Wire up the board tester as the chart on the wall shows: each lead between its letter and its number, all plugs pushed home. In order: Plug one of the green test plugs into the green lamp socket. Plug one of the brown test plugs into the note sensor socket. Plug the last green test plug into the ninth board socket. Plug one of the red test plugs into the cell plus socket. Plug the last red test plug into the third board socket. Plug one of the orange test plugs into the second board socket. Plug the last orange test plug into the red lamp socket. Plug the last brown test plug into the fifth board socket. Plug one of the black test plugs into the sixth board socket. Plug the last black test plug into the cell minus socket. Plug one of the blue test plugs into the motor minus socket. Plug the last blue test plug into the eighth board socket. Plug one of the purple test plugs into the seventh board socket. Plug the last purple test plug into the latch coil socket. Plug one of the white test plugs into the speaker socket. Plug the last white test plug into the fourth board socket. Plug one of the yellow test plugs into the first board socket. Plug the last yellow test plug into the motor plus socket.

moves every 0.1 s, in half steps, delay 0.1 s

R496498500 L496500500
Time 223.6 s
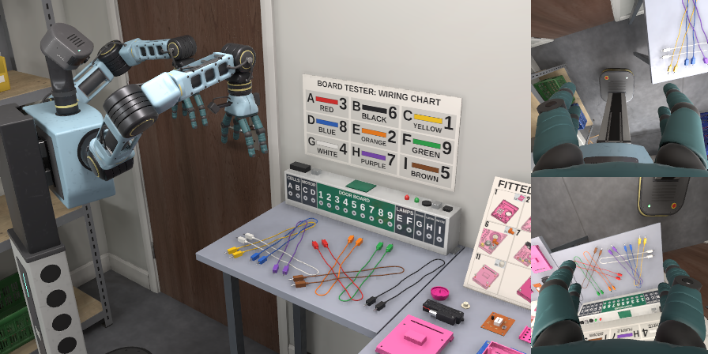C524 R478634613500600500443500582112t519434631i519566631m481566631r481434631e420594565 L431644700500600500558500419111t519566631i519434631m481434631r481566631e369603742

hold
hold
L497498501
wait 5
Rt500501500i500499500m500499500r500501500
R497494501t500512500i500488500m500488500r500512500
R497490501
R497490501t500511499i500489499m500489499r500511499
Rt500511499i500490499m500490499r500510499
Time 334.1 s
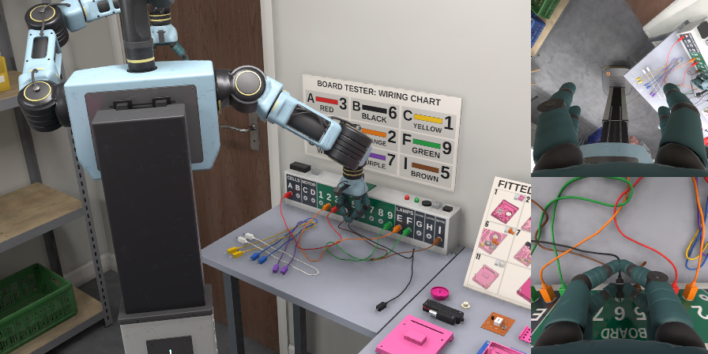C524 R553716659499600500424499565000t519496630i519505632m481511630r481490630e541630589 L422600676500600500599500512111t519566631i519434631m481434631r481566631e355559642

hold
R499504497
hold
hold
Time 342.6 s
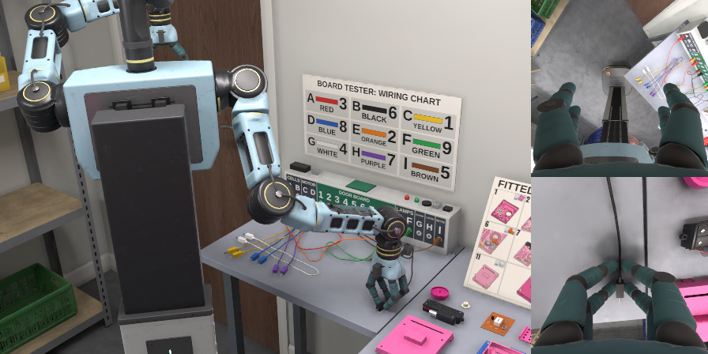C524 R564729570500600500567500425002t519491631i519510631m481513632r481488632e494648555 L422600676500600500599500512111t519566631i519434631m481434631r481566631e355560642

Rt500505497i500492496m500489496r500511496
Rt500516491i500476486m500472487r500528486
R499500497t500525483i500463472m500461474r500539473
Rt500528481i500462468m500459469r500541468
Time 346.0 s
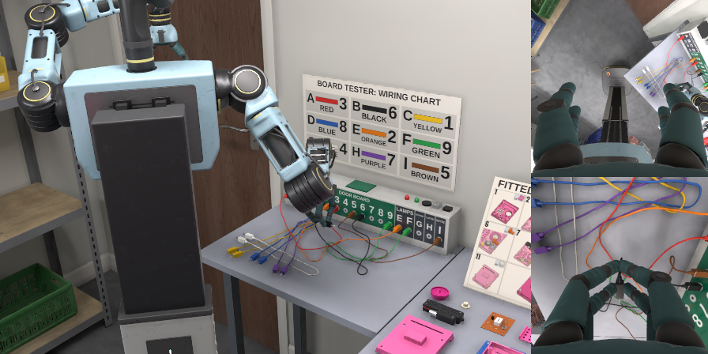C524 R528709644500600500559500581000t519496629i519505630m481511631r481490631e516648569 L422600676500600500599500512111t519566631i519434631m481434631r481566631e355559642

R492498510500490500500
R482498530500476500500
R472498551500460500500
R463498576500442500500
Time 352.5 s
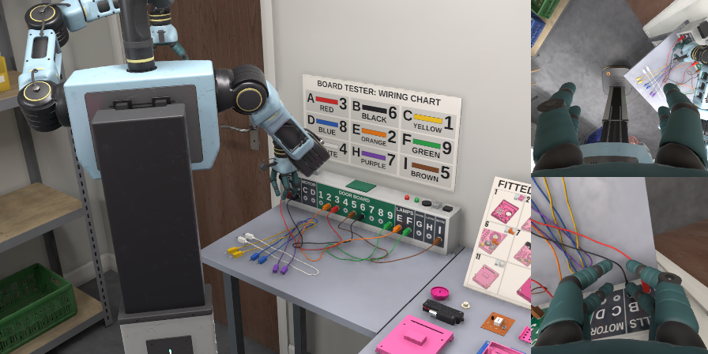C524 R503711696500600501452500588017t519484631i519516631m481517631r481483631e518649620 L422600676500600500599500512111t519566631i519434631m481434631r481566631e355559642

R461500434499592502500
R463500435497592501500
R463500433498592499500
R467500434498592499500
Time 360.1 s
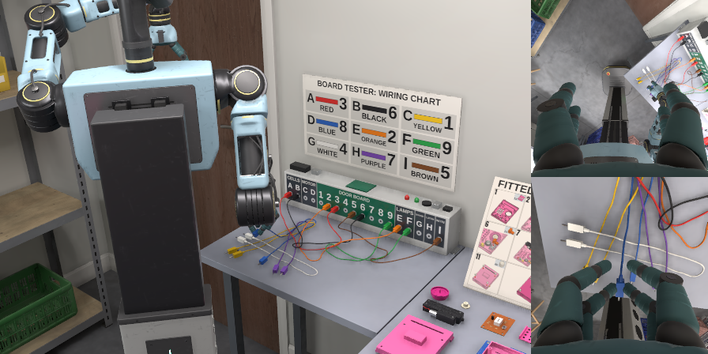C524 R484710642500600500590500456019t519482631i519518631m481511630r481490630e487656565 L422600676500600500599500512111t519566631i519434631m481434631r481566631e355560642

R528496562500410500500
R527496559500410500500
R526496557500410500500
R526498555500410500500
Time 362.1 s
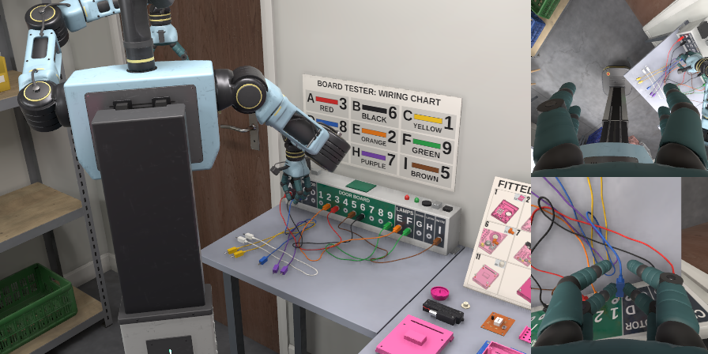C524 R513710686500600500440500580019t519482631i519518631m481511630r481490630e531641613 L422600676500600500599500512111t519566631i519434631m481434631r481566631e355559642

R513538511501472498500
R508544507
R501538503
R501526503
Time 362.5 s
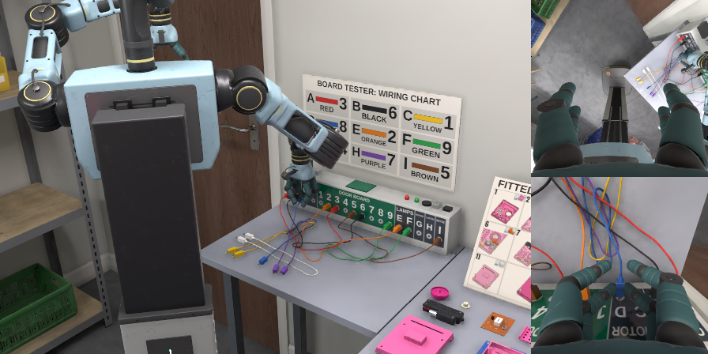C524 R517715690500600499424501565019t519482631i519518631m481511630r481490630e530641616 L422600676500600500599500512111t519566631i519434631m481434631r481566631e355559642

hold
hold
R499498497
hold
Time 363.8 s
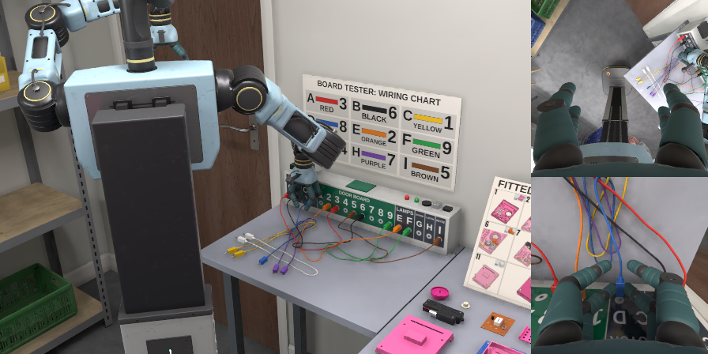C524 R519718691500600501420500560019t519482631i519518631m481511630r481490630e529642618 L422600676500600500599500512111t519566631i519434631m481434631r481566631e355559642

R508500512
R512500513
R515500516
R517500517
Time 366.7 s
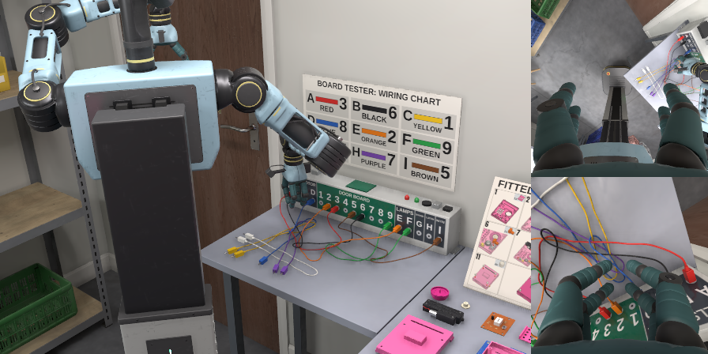C524 R510711680500600501476499597017t519483631i519517631m481516631r481484631e530643606 L422600676500600500599500512111t519566631i519434631m481434631r481566631e355559642

R457500439499592502500
R459500438498592499500
R462498436498592499500
R464498437498592499500
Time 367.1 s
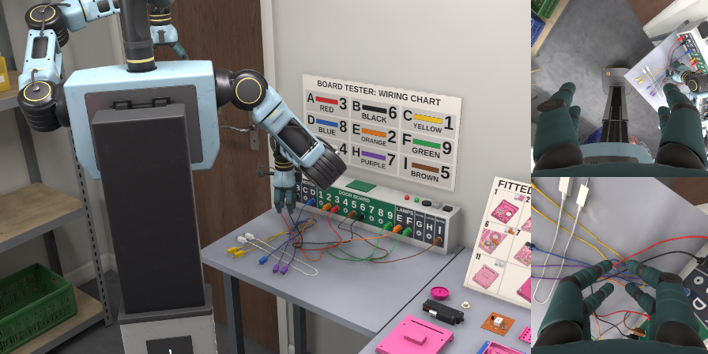C524 R503711670500600501531499595017t519483631i519517631m481516631r481484631e526648597 L422600676500600500599500512111t519566631i519434631m481434631r481566631e355559642

R465500435500592500500
R467500434500592500500
R469500430500592500500
R471500431498592499500
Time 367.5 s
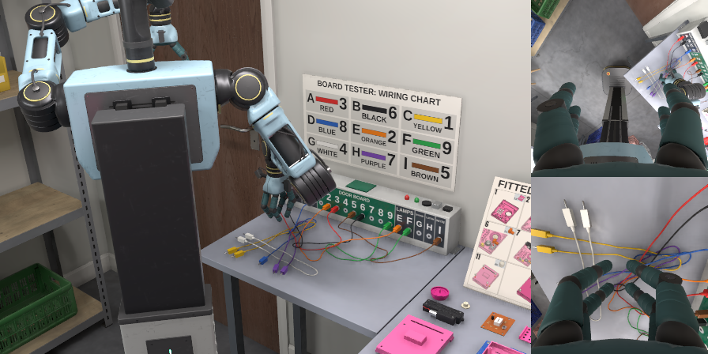C524 R497711659500600500576500565017t519483631i519517631m481516631r481484631e518653585 L422600676500600500599500512111t519566631i519434631m481434631r481566631e355559642

R469500428498592499500
R470500427498592499500
R471500423500592500500
R472500421500592500500
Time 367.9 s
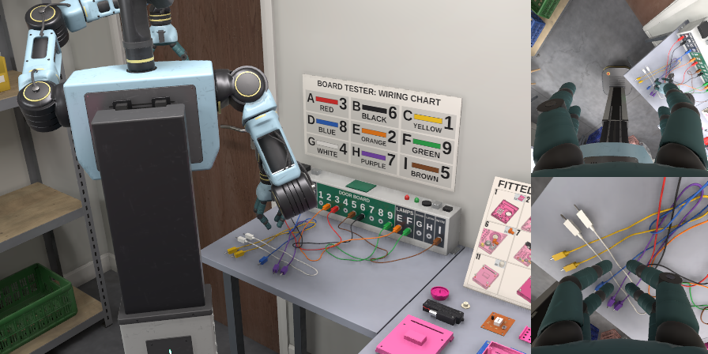C524 R492711647500600500599500515017t519483631i519517631m481516631r481484631e506654572 L422600676500600500599500512111t519566631i519434631m481434631r481566631e355559642

R472500421499590497500
R476502429499580497500
R478506440498568499500
R484508458498546499500e453476465
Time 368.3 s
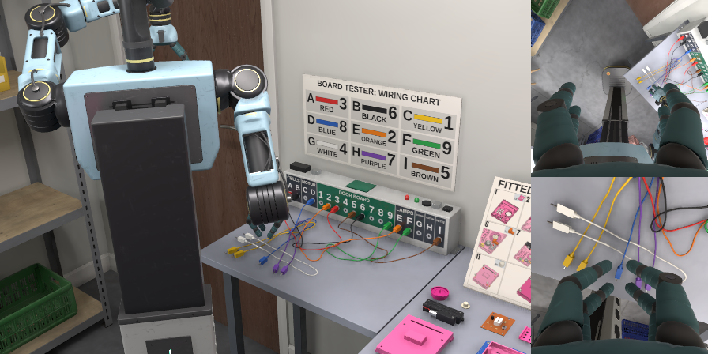C524 R487711634500600500593500463017t519483631i519517631m481516631r481484631e490651558 L422600676500600500599500512111t519566631i519434631m481434631r481566631e355560642

R490508475500528500500
hold
R498502495500504500500
R500500496
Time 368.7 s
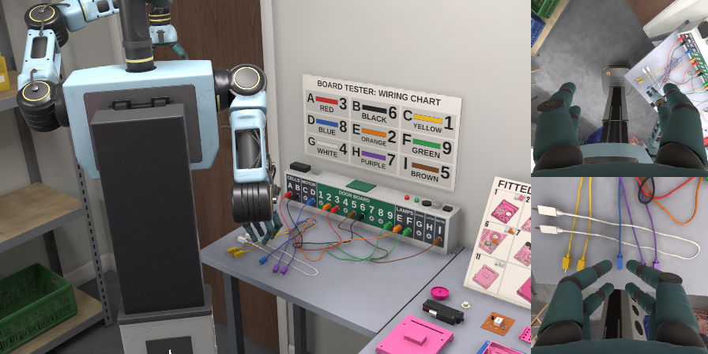C524 R485712629500600500582500443017t519483631i519517631m481516631r481484631e484647553 L422600676500600500599500512111t519566631i519434631m481434631r481566631e355559642

hold
hold
hold
R502506501
R503516503
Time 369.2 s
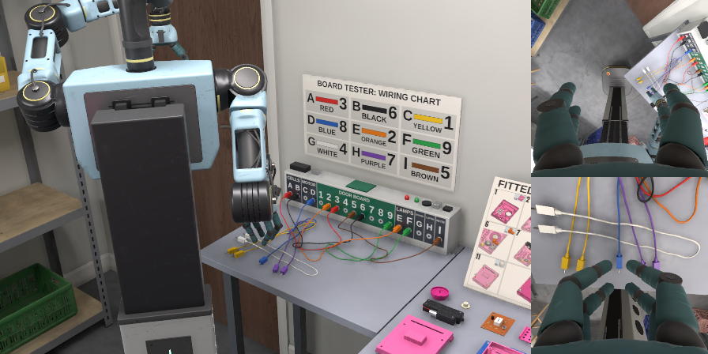C524 R485712628500600500582500443017t519483631i519517631m481516631r481484631e484647553 L422600676500600500599500512111t519566631i519434631m481434631r481566631e355559642

R507536509
R510550514
R510562514
R509562510
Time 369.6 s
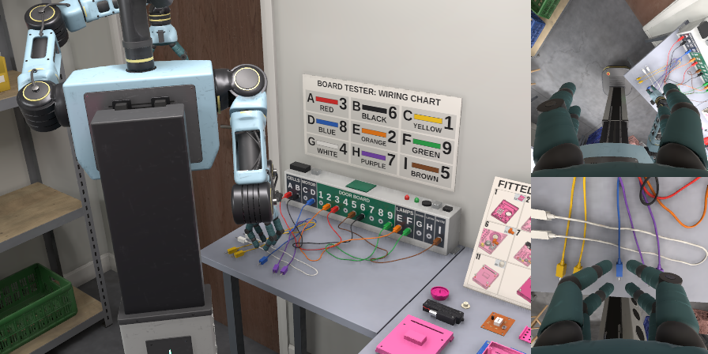C524 R487719630500600499582500443017t519483631i519517631m481516631r481484631e484649555 L422600676500600500599500512111t519566631i519434631m481434631r481566631e355559642

R505554504503502499500
R502540501
R499524497
R499512497e507502503
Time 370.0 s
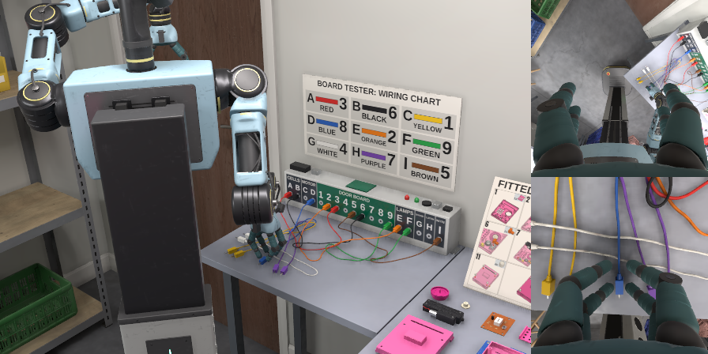C524 R488728631500600500582500443017t519483631i519517631m481516631r481484631e484651558 L422600676500600500599500512111t519566631i519434631m481434631r481566631e355559642

hold
hold
hold
Rt500504500i500496500m500496500r500504500
hold
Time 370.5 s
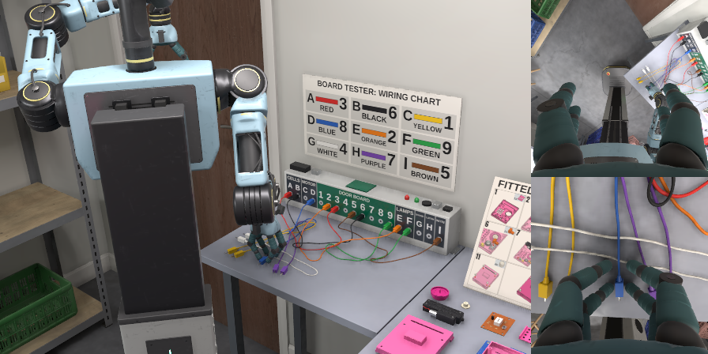C524 R488729631501600500582500443017t519483631i519517631m481516631r481484631e484651558 L422600676500600500599500512111t519566631i519434631m481434631r481566631e355559642

Rt500504500m500495500r500505500
Rt500504500i500495500m500495500r500505500
R498500499t500504500m500501500r500499500
Rt500504500i500497500m500501500r500499500
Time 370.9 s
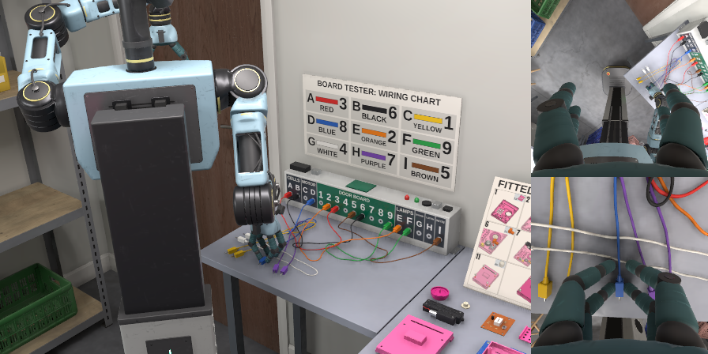C524 R488729631501600500582500442012t519488631i519516631m481513631r481487631e484651558 L422600676500600500599500512111t519566631i519434631m481434631r481566631e355559642

Rt500504500i500500499
Rt500504500
Rt500505500
Rt500505500
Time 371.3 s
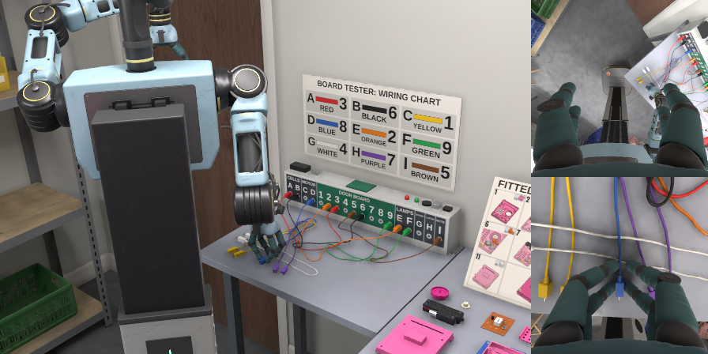C524 R488729631501600500582500442007t519493631i519516631m481514632r481486632e484651558 L422600676500600500599500512111t519566631i519434631m481434631r481566631e355559642

Rt500505500i500500501
Rt500502499i500496499m500494498r500506498
Rt500510494i500481492m500479491r500521491
Rt500519487i500467482m500466480r500534480
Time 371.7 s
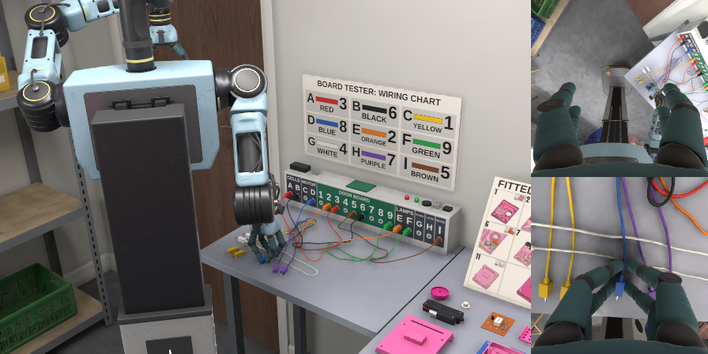C524 R488729631501600500582500442002t519498631i519517631m481513631r481487631e484651558 L422600676500600500599500512111t519566631i519434631m481434631r481566631e355559642

Rt500525482i500460472m500459469r500541469
hold
Rt500523483
Rt500509493i500481490
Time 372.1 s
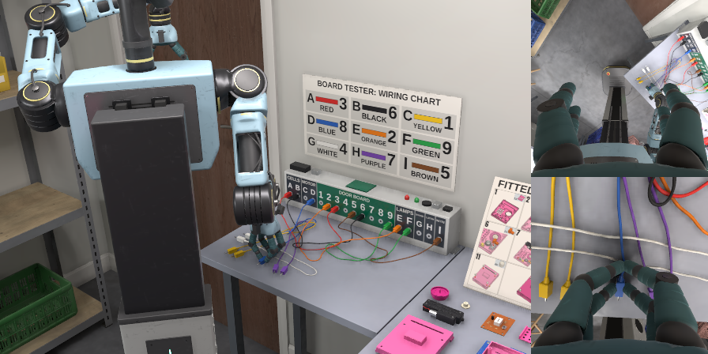C524 R488729631500600500582500443000t518501629i519511629m481511631r481490631e484651558 L422600676500600500599500512111t519566631i519434631m481434631r481566631e355559642

Rt500484502i500507501
Rt500483502
Rt500484502
Rt500492501
Ri500503501
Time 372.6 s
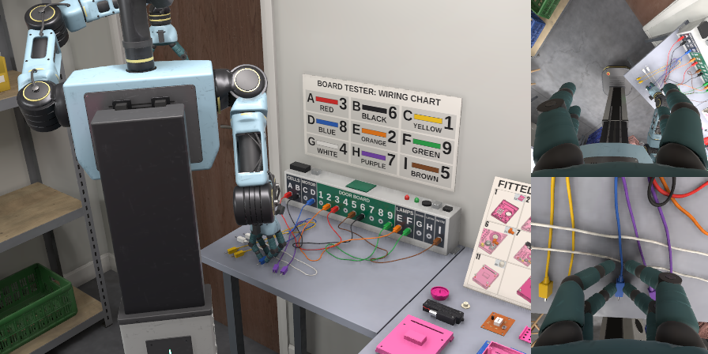C524 R488729631500600500582500443014t518485630i519515630m481511631r481490631e484651558 L422600676500600500599500512111t519566631i519434631m481434631r481566631e355559642

hold
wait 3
R499492497
R499482497
R501458498500498500500
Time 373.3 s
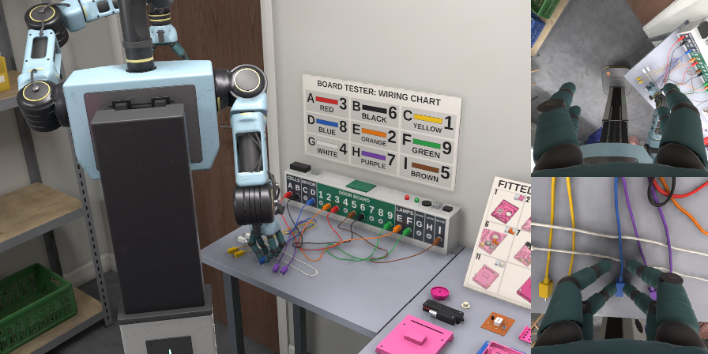C524 R488729631500600500582500443019t518482631i519517630m481511631r481490631e484651558 L422600676500600500599500512111t519566631i519434631m481434631r481566631e355559642

R503434499500496500500
R507414503500488500500
R519410507500476500500
R534428513498456499500e563502509
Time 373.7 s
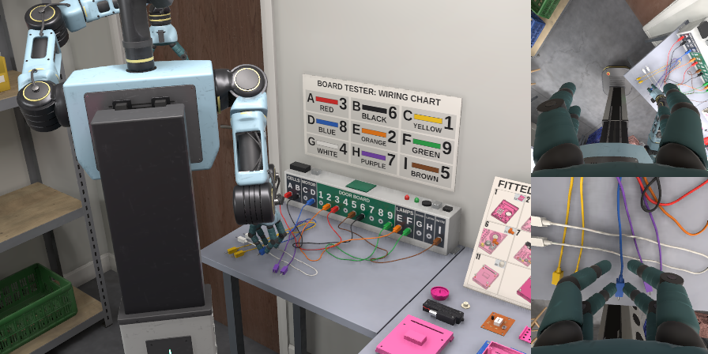C524 R488719632500600501583500445020t518482631i519518631m481511631r481490631e485650556 L422600676500600500599500512111t519566631i519434631m481434631r481566631e355559642

R550452521498438499500e587502520
R561476525498424499500e601498528
R567490527499416502500e602490530
R569496526499412502500e602482530
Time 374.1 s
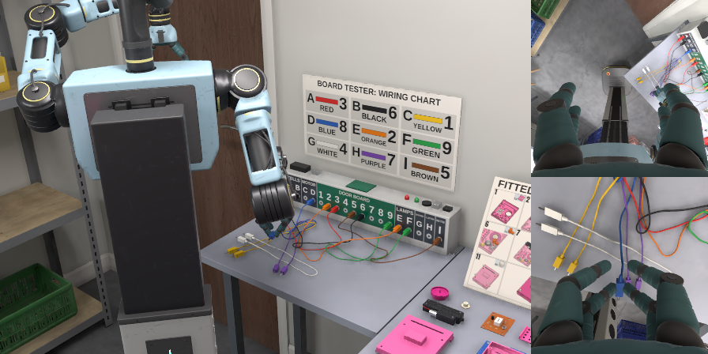C524 R495709635501600500596499473020t518482631i519518631m481511631r481490631e497650558 L422600676500600500599500512111t519566631i519434631m481434631r481566631e355559642

R570498524500412500500e598474529
R569498520500412500500
R570498518500412500500
R571498516500412500500
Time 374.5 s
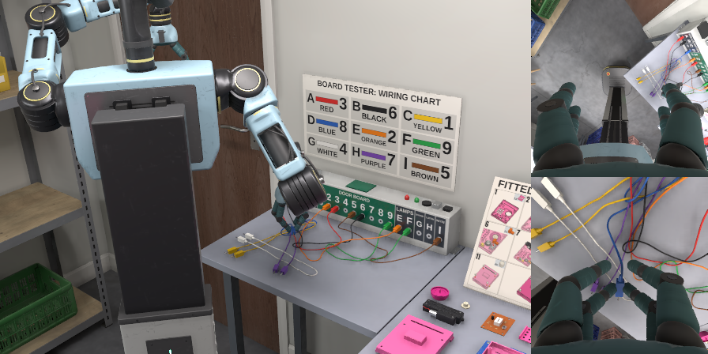C524 R508709639500600500597500525020t518482631i519518631m481511631r481490631e514646563 L422600676500600500599500512111t519566631i519434631m481434631r481566631e355559642

R572498514500412500500
R572498514502412501500
R572498512502412501500
R575498511500412500500
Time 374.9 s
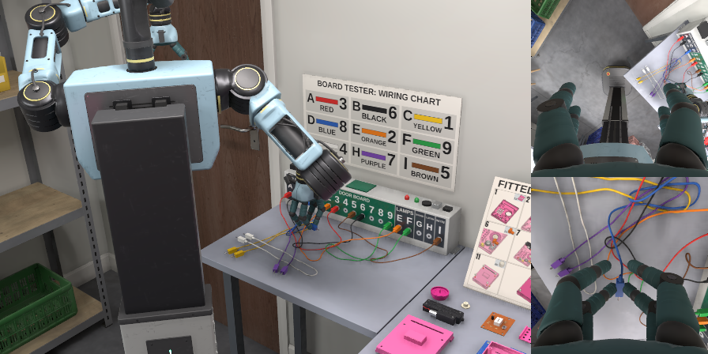C524 R520709642500600500571500571020t518482631i519518631m481511631r481490631e527638568 L422600676500600500599500512111t519566631i519434631m481434631r481566631e355559642

R577498510501410498500
R578498508501410498500
R581498507501412498500
R583496508500412500500e526474523
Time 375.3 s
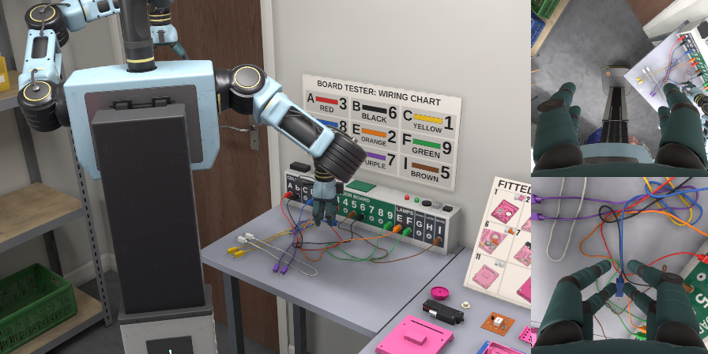C524 R533709645500600500525500597020t518482631i519518631m481511631r481490631e536630572 L422600676500600500599500512111t519566631i519434631m481434631r481566631e355559642

R584498508500412500500e521482525
R586498509500410500500
R587498507501412498500e517486528
R585498507501414498500e512494526
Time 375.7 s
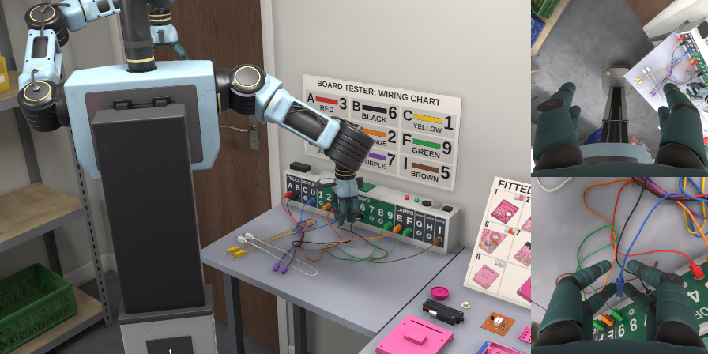C524 R548709646499600500473500596020t518482631i519518631m481511631r481490631e541625576 L422600676500600500599500512111t519566631i519434631m481434631r481566631e355559642

R579500506501420498500
R562510504501436498500
R546522503501454498500
R525538501501474498500
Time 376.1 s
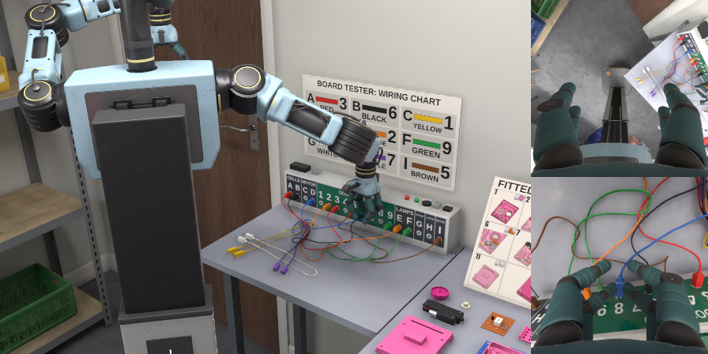C524 R562710648499600500432499573020t518482631i519518631m481511631r481490631e543624581 L422600676500600500599500512111t519566631i519434631m481434631r481566631e355559642

R512544502
R504538501501496498500
R502526501
hold
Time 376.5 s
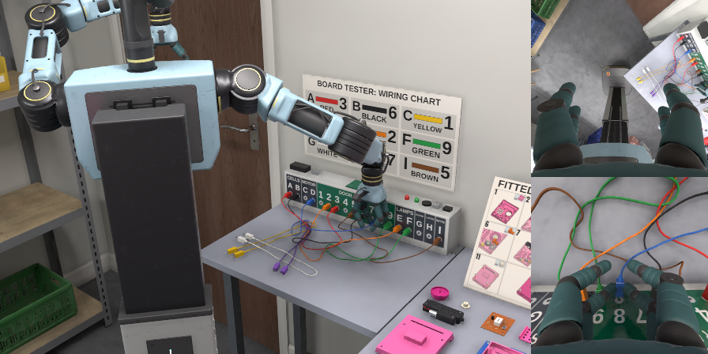C524 R566717649499600500424500565020t518482631i519518631m481511631r481490631e543626585 L422600676500600500599500512111t519566631i519434631m481434631r481566631e355559642

hold
hold
hold
hold
R500498500500490500500
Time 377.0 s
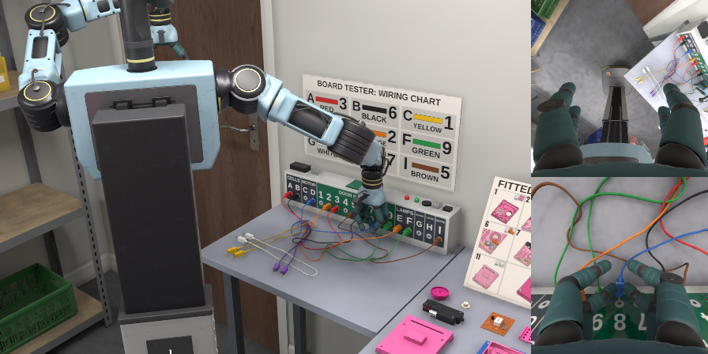C524 R566719649500600500424500565020t518482631i519518631m481511631r481490631e543626586 L422600676500600500599500512111t519566631i519434631m481434631r481566631e355559642

R504496501501482498500
R507496503
R507496505501490498500
R508498507
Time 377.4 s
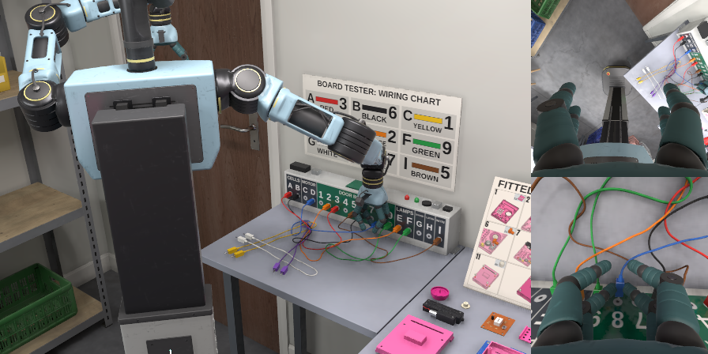C524 R567718649500600500419500559020t518482631i519518631m481511631r481490631e543626586 L422600676500600500599500512111t519566631i519434631m481434631r481566631e355559642

R508500507
R507500509500500500500
R508498512
R511498515
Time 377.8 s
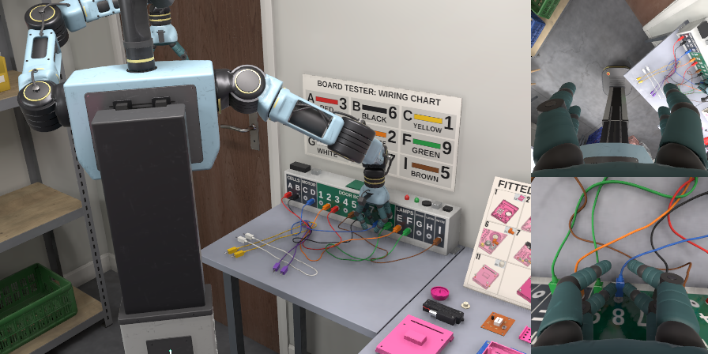C524 R568719651500600500418500558020t518482631i519518631m481511631r481490631e543626588 L422600676500600500599500512111t519566631i519434631m481434631r481566631e355559642

R513498516
R514498518
R516498519
hold
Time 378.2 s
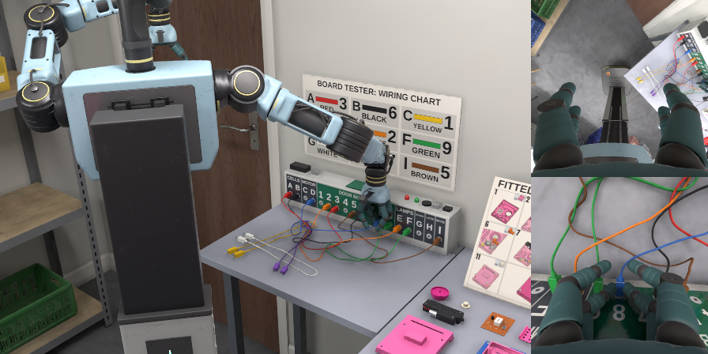C524 R570719652500600500418500558020t518482631i519518631m481511631r481490631e543627591 L422600675500600500599500512111t519566631i519434631m481434631r481566631e355559642

R510498512
hold
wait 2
R507498509t500502500i500498500m500496497r500503497
R504498506m500508500r500491500
